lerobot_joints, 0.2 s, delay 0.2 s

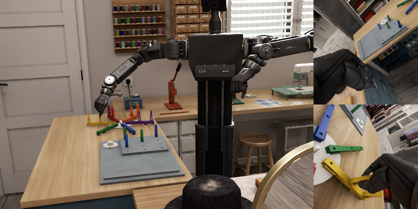R joints 94 146 -125 97 137 -27 -99, 105 -627 64, 14 -29 -95, 99 9 11, 1, tips 13 29 104, 14 48 105, 5 38 53, -8 35 47, -18 35 43. L joints 106 56 -106 127 89 -46 10, 421 100 246, 0 0 -100, -47 88 0, 12, tips 13 -22 105, 12 -57 106, 6 -37 62, -9 -33 56, -18 -33 50. Torso joints 873. Base. Camera 1788 1 557, -95 -17 -24, -17 98 -4
{"right_j1.pos": 94.1, "right_j2.pos": 145.7, "right_j3.pos": -124.7, "right_j4.pos": 97.2, "right_j5.pos": 136.7, "right_j6.pos": -26.9, "right_j7.pos": -98.8, "right_grip.pos": 1, "right_thumb_x.pos": 12.9, "right_thumb_y.pos": 29.2, "right_thumb_z.pos": 103.9, "right_index_x.pos": 14.0, "right_index_y.pos": 48.4, "right_index_z.pos": 105.4, "right_middle_x.pos": 5.3, "right_middle_y.pos": 37.6, "right_middle_z.pos": 53.2, "right_ring_x.pos": -8.1, "right_ring_y.pos": 35.2, "right_ring_z.pos": 46.9, "right_little_x.pos": -18.3, "right_little_y.pos": 34.9, "right_little_z.pos": 42.7, "left_j1.pos": 105.9, "left_j2.pos": 56.5, "left_j3.pos": -106.1, "left_j4.pos": 127.5, "left_j5.pos": 89.0, "left_j6.pos": -46.0, "left_j7.pos": 10.1, "left_grip.pos": 15, "left_thumb_x.pos": 12.7, "left_thumb_y.pos": -22.2, "left_thumb_z.pos": 104.8, "left_index_x.pos": 12.2, "left_index_y.pos": -56.9, "left_index_z.pos": 105.6, "left_middle_x.pos": 5.7, "left_middle_y.pos": -36.8, "left_middle_z.pos": 62.3, "left_ring_x.pos": -8.5, "left_ring_y.pos": -33.4, "left_ring_z.pos": 55.6, "left_little_x.pos": -17.7, "left_little_y.pos": -33.1, "left_little_z.pos": 50.3, "t1.pos": 873.1, "forward.pos": 0.0, "left.pos": 0.0, "turn_left.pos": 0.0}

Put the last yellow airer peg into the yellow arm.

{"right_j1.pos": 95.8, "right_j2.pos": 144.7, "right_j3.pos": -127.3, "right_j4.pos": 95.3, "right_j5.pos": 137.9, "right_j6.pos": -25.4, "right_j7.pos": -100.1, "right_grip.pos": 0, "right_thumb_x.pos": 15.8, "right_thumb_y.pos": 40.3, "right_thumb_z.pos": 100.3, "right_index_x.pos": 15.5, "right_index_y.pos": 36.1, "right_index_z.pos": 100.5, "right_middle_x.pos": 5.3, "right_middle_y.pos": 37.1, "right_middle_z.pos": 53.8, "right_ring_x.pos": -8.2, "right_ring_y.pos": 35.4, "right_ring_z.pos": 46.7, "right_little_x.pos": -18.1, "right_little_y.pos": 34.9, "right_little_z.pos": 42.6, "left_j1.pos": 106.0, "left_j2.pos": 56.1, "left_j3.pos": -106.0, "left_j4.pos": 127.3, "left_j5.pos": 89.1, "left_j6.pos": -46.1, "left_j7.pos": 10.4, "left_grip.pos": 14, "left_thumb_x.pos": 12.6, "left_thumb_y.pos": -22.3, "left_thumb_z.pos": 104.8, "left_index_x.pos": 12.1, "left_index_y.pos": -56.7, "left_index_z.pos": 105.6, "left_middle_x.pos": 5.7, "left_middle_y.pos": -36.9, "left_middle_z.pos": 62.4, "left_ring_x.pos": -8.6, "left_ring_y.pos": -33.4, "left_ring_z.pos": 55.6, "left_little_x.pos": -17.4, "left_little_y.pos": -33.1, "left_little_z.pos": 50.5, "t1.pos": 871.9, "forward.pos": -0.1, "left.pos": 0.0, "turn_left.pos": 0.0}
